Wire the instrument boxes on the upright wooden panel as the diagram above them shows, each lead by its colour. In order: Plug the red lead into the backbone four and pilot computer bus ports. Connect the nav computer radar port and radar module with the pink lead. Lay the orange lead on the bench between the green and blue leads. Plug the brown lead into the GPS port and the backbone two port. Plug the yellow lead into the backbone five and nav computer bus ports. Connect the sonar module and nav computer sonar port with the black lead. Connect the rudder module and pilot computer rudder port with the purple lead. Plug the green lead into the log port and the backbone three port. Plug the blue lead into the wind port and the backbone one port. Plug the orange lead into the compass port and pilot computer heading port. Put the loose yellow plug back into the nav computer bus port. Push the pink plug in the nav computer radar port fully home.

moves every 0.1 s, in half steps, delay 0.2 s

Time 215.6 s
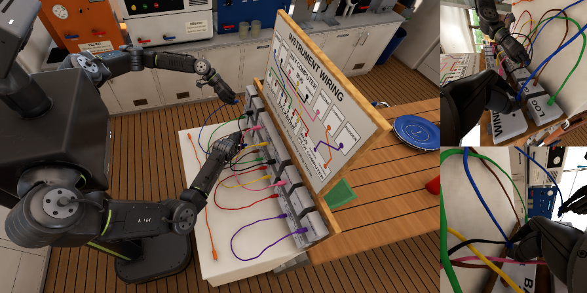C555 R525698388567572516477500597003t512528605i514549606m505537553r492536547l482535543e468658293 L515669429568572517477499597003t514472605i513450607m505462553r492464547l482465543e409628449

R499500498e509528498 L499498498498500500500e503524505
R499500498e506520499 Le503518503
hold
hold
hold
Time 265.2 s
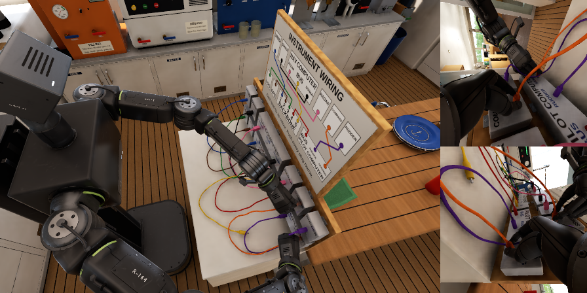C555 R560698286551579533479474594002t515528604i514548606m506538553r492534548l482534543e485629235 L556670307566574513480501598002t513471604i514451606m506462553r491464547l482465543e472633376

R509500504
R505500503r500501499
R503500503
hold
hold
hold
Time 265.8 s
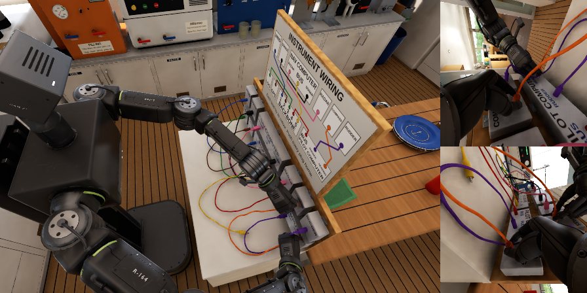C555 R560698286551579533479475594003t514528604i514548606m506538552r491536547l482535543e484629235 L556670307566574513480501598001t513471604i514451606m506462553r491464547l482465543e472633376

R503498507
R500498508
R500498508
R501498506
hold
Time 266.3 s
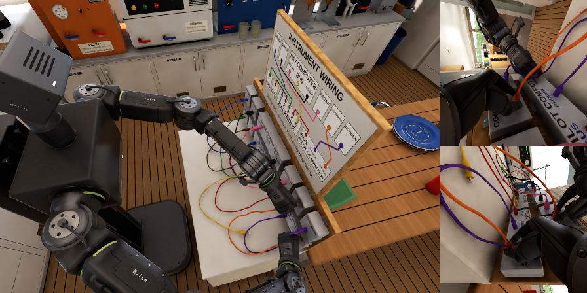C555 R560698287552579532480475595003t515528604i514548605m506538552r491536547l482535543e484628234 L556670307566574513480500598002t513471604i514451606m506462553r491464547l482465543e472633377

hold
R505498503t501527488i505472485
R507498504t502529486i506470483
R511498505
R513498505
R516498504
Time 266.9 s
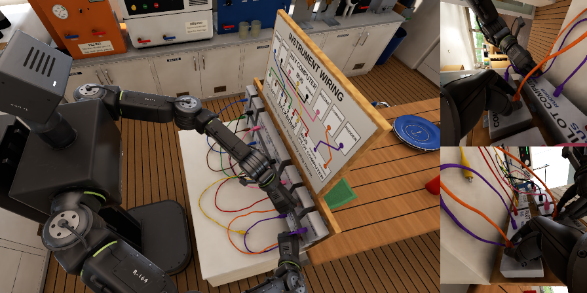C555 R560698287552579532480475595003t515528604i514548605m506538552r491536547l482535543e484628235 L556670307566574513480500598002t513471604i514451606m506462553r491464547l482465543e472633377

R518500504t501529486
R518500504i506469483
R516500504
hold
hold
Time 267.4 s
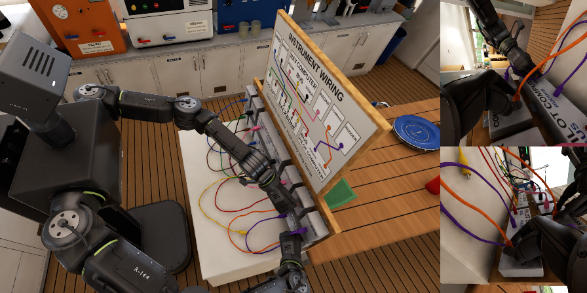C555 R561698287551579533479474594002t517528604i514548606m506538552r491536547l482535543e485629237 L556670307566574513480501598001t513470604i514451606m506462553r491464547l482465543e472633376

R506500501
R500500500
hold
hold
Rt500530486i506468482
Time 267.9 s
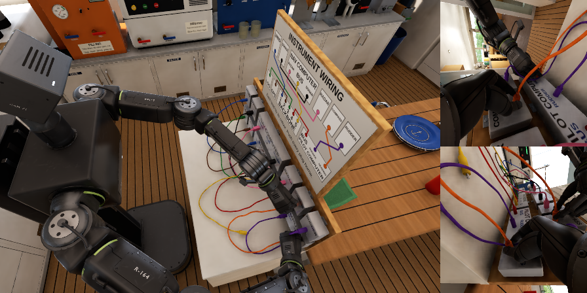C555 R561698287551579533479474594002t517528604i514548606m506538552r491536547l482535543e485629236 L556670307566574513480501598001t513471604i514451606m506462553r491464547l482465543e472633376

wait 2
R503500503t500527487i506471484m500499501r500500501l500500501 Lt502489496i502512495
Rt498515494i503484492m500500502r500500503 Lt500499500i500501500
Rt497500499i500501498m500497506r500498507l501499504 Lt500501500i500499500
Rt496495500i499507499m499499508r500499504l501498506 Lt500502500i499499500
Rt496494500i496508499m499499507r500499503 Lt500502500i500499500
R498496501t496494501i497507500r500500503 Lt500503500i500498500
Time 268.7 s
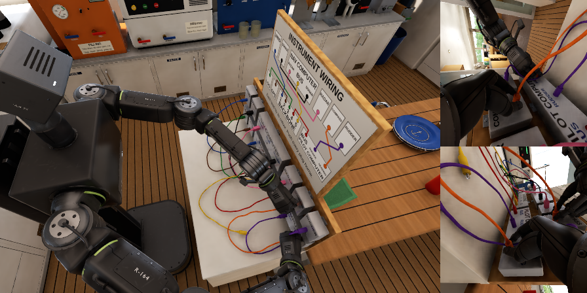C555 R562698287552579532480474595003t516528604i516550605m506536556r492534551l482534545e485629236 L557670307566574513480500598004t513472604i514449606m506462553r491464547l482465543e472633377

Rt499497500i499503500r500500503l500500502 Lt500508500i500491499m500502503r500502502l500500502
Rt500500501i500500501r500500504l500500502 Li499492499m500501503r500502503l500501503
Rt501501500r500500503l500500502 Lt499505500m500501506r500501505l500502505
Ri500499500 Li499498500m500500505r500501503
R488494499 L486494499m500500505r500500502l500500502
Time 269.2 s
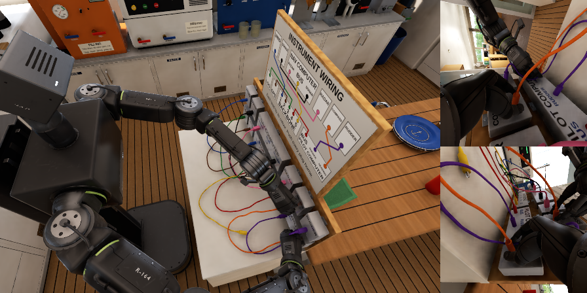C555 R562698287552579532480475595012t512522604i513557605m505536562r492534556l483533550e485629236 L557670307566574513480501598013t513479604i513442605m506463555r492466549l482465544e472633377

R471490493l499501501 L466488494t500501501m500500503r500500502l501500501
R453484489r500500499 L449478498l501500501e501486537
R442478486498502500500l500500499 L436466511m500500501r500500502l501501502
R434472491498506500500r500499499e454476442 L434458536r500500502l500500502
R429474495496510501500r500500499e448478440 L437458559
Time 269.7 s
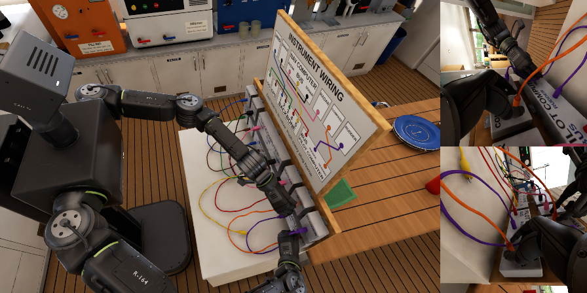C555 R558697286552579532480475595011t513523605i513556605m505536562r492534557l482533551e483627232 L553669306566574513480501598017t513481605i513440605m506464561r492466553l482467548e472632380

R428476499496512501500r500500499e447482444 L439462574
R428478501495514503500e447484448 L444470581
R434480503496514501500 L449474576
R446482504498512501500 L460482564502500500500
R464488506 L473488543
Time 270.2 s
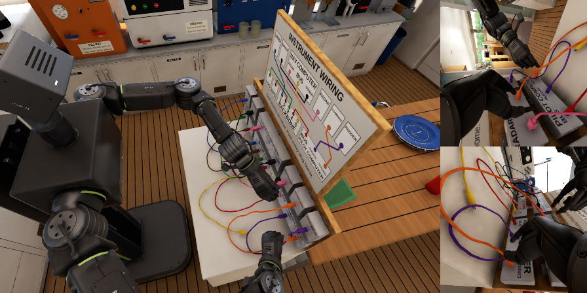C555 R543692284554580525488478597011t513523604i513556605m505536562r492534556l482533550e469621217 L539660319567573513480501598017t513481605i513440605m506464562r492466555l482467550e469628403

R481492504 L486496523
hold
R498498501498500500500 L497500503
hold
hold
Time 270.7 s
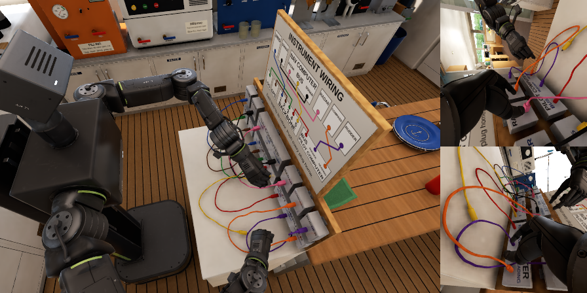C555 R537690285555581522492479597011t513523604i513556605m505536562r492534556l482533550e466620215 L535658326566573514480500598017t513481605i513440605m506464562r492466555l482467550e467627408

R498498501500500500500
hold
hold
hold
Re501502502 Le500498498
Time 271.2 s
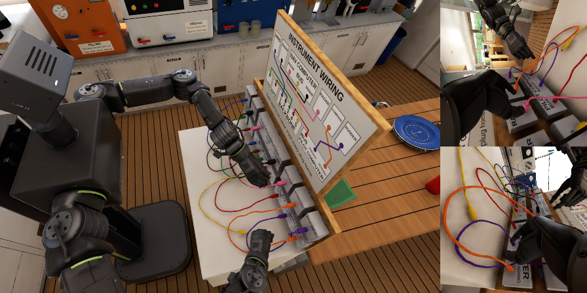C555 R537690285555581522492479597011t513523604i513556605m505536562r492534556l482533550e466620215 L535658326566574514480500598017t513481605i513440605m506464562r492466555l482467550e467627408

Re503498503 Le498496500
R496500501e507494506 L498500501e499490498
Re509490506 Le499488498
Re508488508 Le499486498
Re510488509 Le497486497
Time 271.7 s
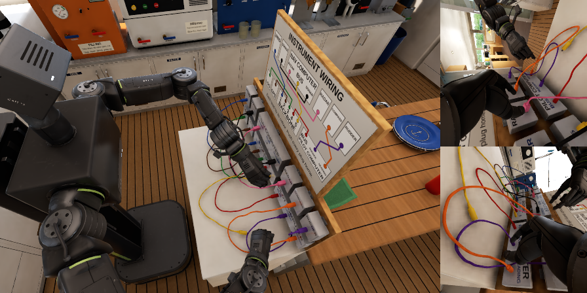C555 R537691285555581522492479597011t513523604i513556605m505536562r492534556l482533550e467619215 L535658326566574514480500598017t513481605i513440605m506464562r492466555l482467550e466626408

Re510484511 Le497480497
Re509484513 Le497480497
R498498501e509486513 Le497480495
Re509486513 Le495480495
Re509484514 Le495478495
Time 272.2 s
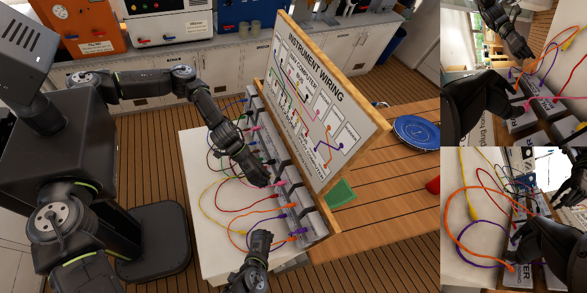C555 R537691285555581522492479597011t513523604i513556605m505536562r492534556l482533550e468616217 L535659326566574514480500598017t513481605i513440605m506464562r492466555l482467550e466623408

Re509484514 Le495478495
Re507486514 Le495480495
Re507488514 Le495482495
Re505488514 L497498503e496482493
Re505490514 Le495484495
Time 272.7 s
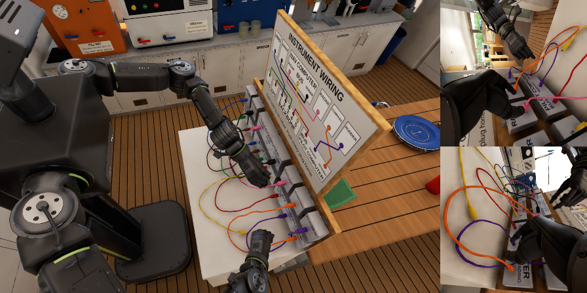C555 R537691285555581522492479597011t513523604i513556605m505536562r492534556l482533550e469612219 L535659326566574514480500598017t513481605i513440605m506464562r492466555l482467550e465618407

R498496501e504492511 L496496501e497488495
Le497492497
hold
L498498501
hold
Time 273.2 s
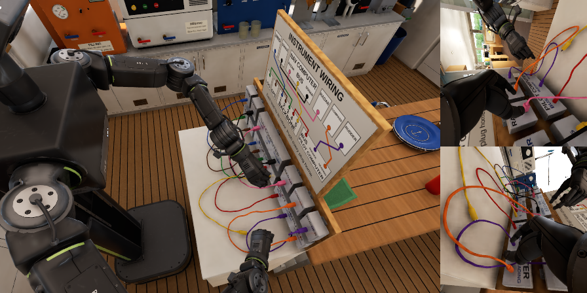C555 R537691285555581522492479597011t513523604i513556605m505536562r492534556l482533550e470611221 L535658326566574514480500598017t513481605i513440605m506464562r492466555l482467550e464615406

hold
R483492504498504500500 L487494520
R465488508496510501500 L474490541
R441482515494516501500 L458486574498498500500
R423478523491520502500 L446484596
R411478528491524502500 L441486611
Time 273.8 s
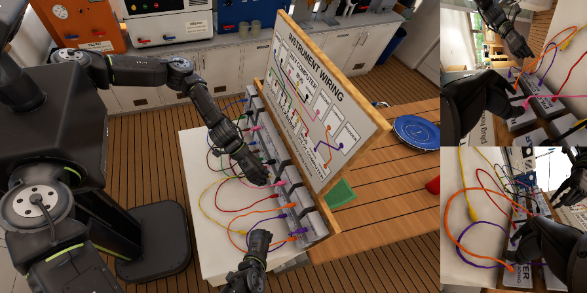C555 R535690285555581520495480598011t513523604i513556605m505536562r492534556l482533550e468610220 L534658329566574514480500598017t513481605i513440605m506464562r492466555l482467550e463615409

R410478534489526502500 L438488615
R413484539489528502500 L440492615e425476597
R418486544489530502500 L441494618502498500500e421472590
R423492547489530502500 L443498618e414468586
R426498550490530500500 L443500620e407468581
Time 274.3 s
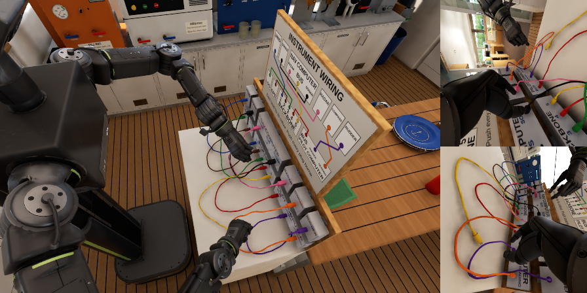C555 R517686291556583502514488598011t513523604i513556605m505536562r492534556l482533550e457614213 L521655353567573514479501598017t513481605i513440605m506464562r492466555l482467550e446612433

R428510553490530500500 L443500620500498500500e402464573
R430518553490530500500 L443500620
R434530552489530502500 L445502618500498498500
R437544549489528502500 L449502619
R445558542491524502500 L451502620
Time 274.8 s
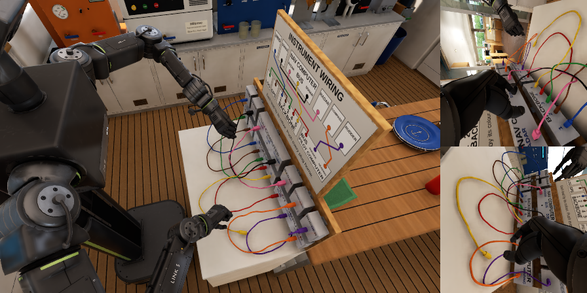C555 R503687300554583486534494594011t513523604i513556605m505536562r492534556l482533550e456623217 L511655375567573515478501598017t513481605i513440605m506464562r492466555l482467550e430606446

R453566534492520500500 L455502619
R466562523 L464500600500498500500
R479550511e494532527 L476498576
R489530504 L485498544
hold
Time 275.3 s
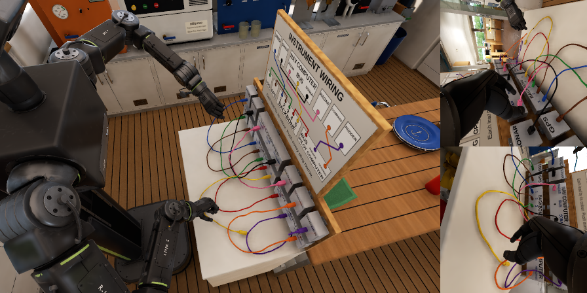C555 R491699309550582471550500587011t513523604i513556605m505536562r492534556l482533550e454641229 L500656402568572515477501597017t513481605i513440605m506464562r492466555l482467550e407597455

hold
hold
L498498500
hold
hold
hold
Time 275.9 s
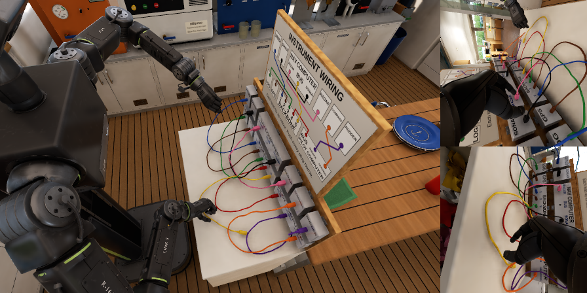C555 R491702309550582471550500587011t513523604i513556605m505536562r492534556l482533550e454642230 L499656406568572516477501597017t513481605i513440605m506464562r492466555l482467550e405596455

hold
R499500498 L499498496
R499500496
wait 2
L499500498
hold
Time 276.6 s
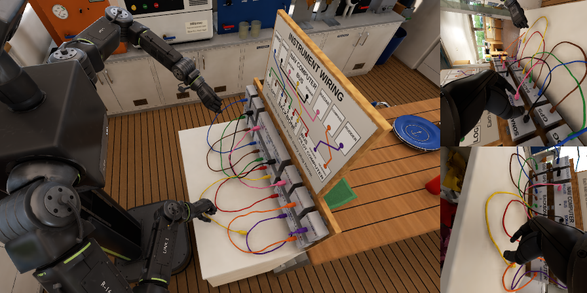C555 R491702309550582471550500587011t513523604i513556605m505536562r492534556l482533550e454642229 L499656406568572516477501597017t513481605i513440605m506464562r492466555l482467550e406596455

hold
R510506492
R522512485500502500500
R529522480500506500500
R527528482502512500500
R517532488
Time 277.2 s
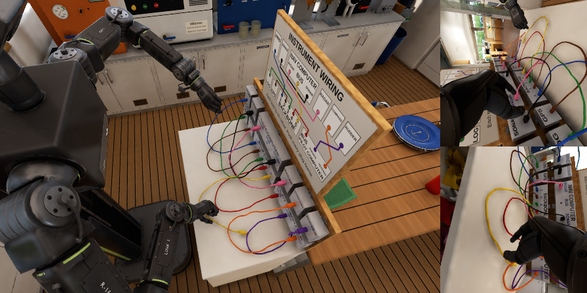C555 R494704307549582471551500586011t513523604i513556605m505536562r492534556l482533550e455641229 L499656406568572516477501597017t513481605i513440605m506464562r492466555l482467550e406596455

R508532492
R501526496
R499518498
R496510499
R498504500
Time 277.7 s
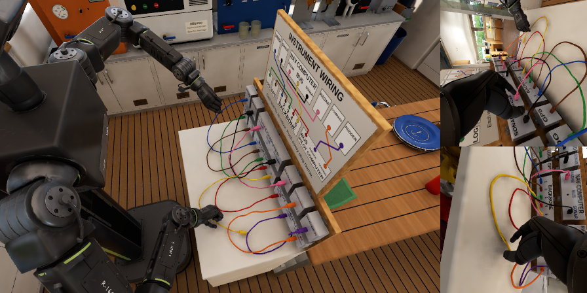C555 R496710305548582469554500584011t513523604i513556605m505536562r492534556l482533550e454643231 L499656406568572516477501597017t513481605i513440605m506464562r492466555l482467550e406596455

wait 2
Rt500503500i500498500
Rt500505500i500496500
Rt500505500i500496500
Rt500505500i500495500
Rt500505500i500495500
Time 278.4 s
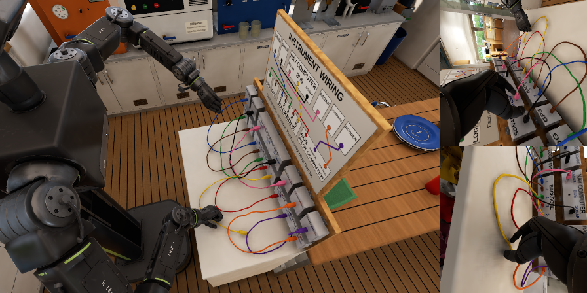C555 R496711305548582469554500584008t513525605i513555605m505536562r492534556l482533550e454643231 L499656406568572516477501597017t513481605i513440605m506464562r492466555l482467550e406596455

Rt500505500i500495500
Rt500505500i501495500
Rt500505500i501494500
Rt500505500i501494500
Rt500506500i501493499
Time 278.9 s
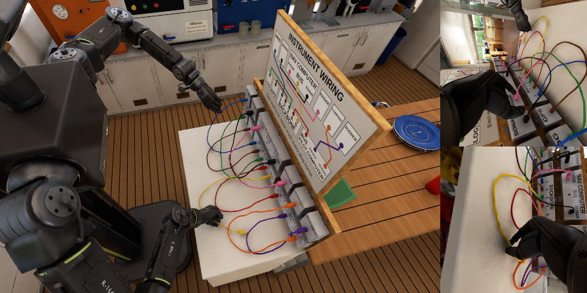C555 R496711306548582469554500584000t513532605i513548606m505536562r492534556l482533550e454643231 L499656406568572516477501597017t513481605i513440605m506464562r492466555l482467550e406596455

Rt500508499i501492498
Rt500508497i501492497
Rt501513496i502485495m500500499r500500498l500500499
Rt502518494i504481493m500500497l501500498
R496500499r500500497
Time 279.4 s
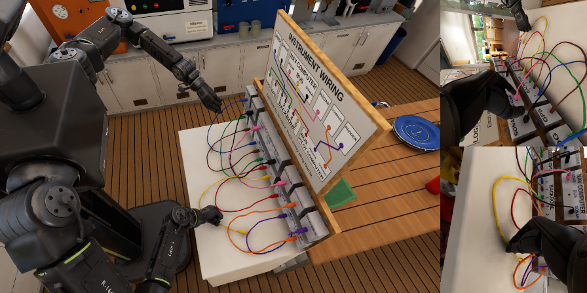C555 R496711305548582469554500584000t512533606i514546606m505536562r492534556l482533550e454643231 L499656406568572516477501597017t513481605i513440605m506464562r492466555l482467550e406596455

R491500502m501500497l501500498
R484500506i503482493m501500497r500500498l500500498
R470498513r500500498l500500498
R458498521m500500497r500500498l500500498
R446498528r500500498
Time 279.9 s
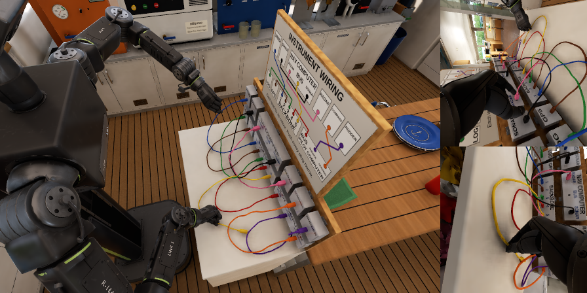C555 R495711306548582469554500584000t513535606i514545606m506536558r492534552l483533547e453644231 L499656406568572516477501597017t513481605i513440605m506464562r492466555l482467550e406596455

R443498532m500500497r500500498l500500498
R442498536r500500498e488526526
R446498536t500515495i501485494m500501498r500501498l500501498
R453498534t499511497i500489496l500501499
R462496532t499509497i500490496m500501501l500501500
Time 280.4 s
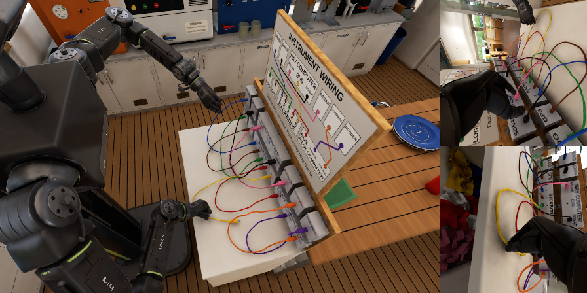C555 R485711312548582469554500584000t514535606i515544606m506536554r492533549l482533544e450648234 L499656406568572516477501597017t513481605i513440605m506464562r492466555l482467550e406596455

R470498524m500500502r499501500
R477498517r499501501l500500501
Rm500500502
Rr500500501l500500501
hold
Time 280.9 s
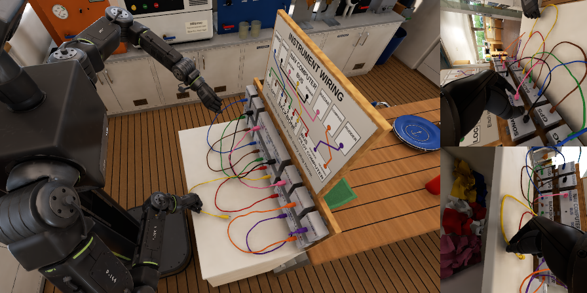C555 R477710318548582469554500584000t512535606i514546606m506537555r491535549l482534544e448653239 L499656406568572516477501597017t513481605i513440605m506464562r492466555l482467550e406596455

hold
R498500489
R500500482
R500502473
R501502471
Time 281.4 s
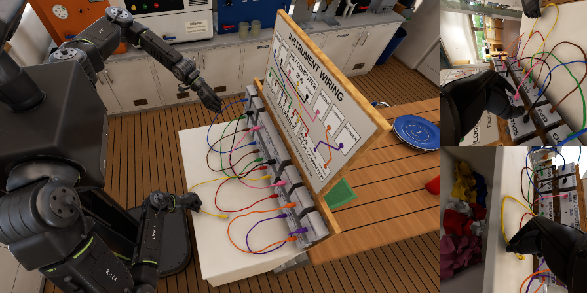C555 R477710318548582469554500584000t512535606i514546606m506537556r491535550l482534545e447653239 L499656406568572516477501597017t513481605i513440605m506464562r492466555l482467550e406596455

hold
hold
R499500496
hold
hold
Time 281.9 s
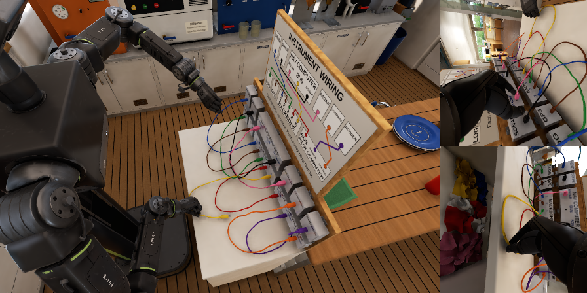C555 R477711314548582469554500584000t512535606i514546606m506537556r491535550l482534545e447651236 L499656406568572516477501597017t513481605i513440605m506464562r492466555l482467550e406596455

hold
Rt500505498i501493498m500499502r500500501l501500501
Rt500495500i500503500m500499504r500500503l500500501
Rt500488499i499510499m500500505r500500503l501498503
Rt500487499i499512499m500500505
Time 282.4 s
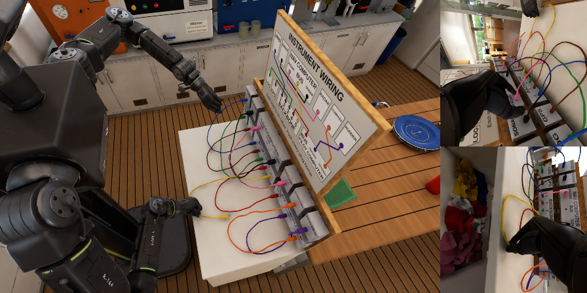C555 R477711314548582469554500584000t512534606i514545606m506537557r491535550l482534545e447651236 L499656406568572516477501597017t513481605i513440605m506464562r492466555l482467550e406596455

Rt500489499i499511499m500500502r500500502l501499503
Rt500495499i499505500m499500501
Ri500501500r500500502l500500501
Rl500500501
hold
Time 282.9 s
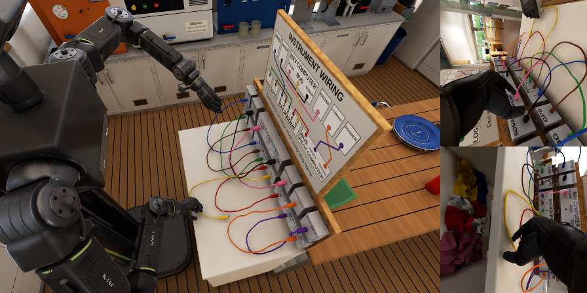C555 R477711314548582469554500584014t512521604i512558605m505537562r492535554l482532549e447651236 L499656406568572516477501597017t513481605i513440605m506464562r492466555l482467550e406596455

Rr500499501
R499488498
R500478498
R510470494499494498500
R525470491497486495500
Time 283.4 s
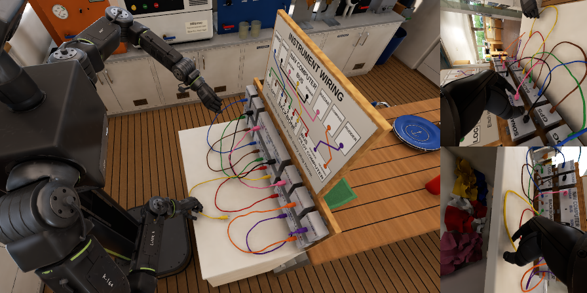C555 R477710314548582469554500584014t512521604i513558605m505537562r492534556l482532550e447651235 L499656406568572516477501597017t513481605i513440605m506464562r492466555l482467550e406596455

R545476484496476491500e533462473
R562482480497466487500
R572486476495460485500
R576488473495458485500
R572488474495460486500
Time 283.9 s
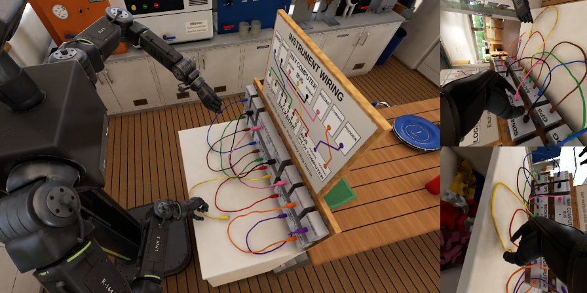C555 R487704311558578477538499592014t512521604i513557605m505537562r492534556l482532550e453643229 L499656406568572516477501597017t513481605i513440605m506464562r492466555l482467550e406596455

R566490475495464486500
R545492482496474491500
hold
R507498497
hold
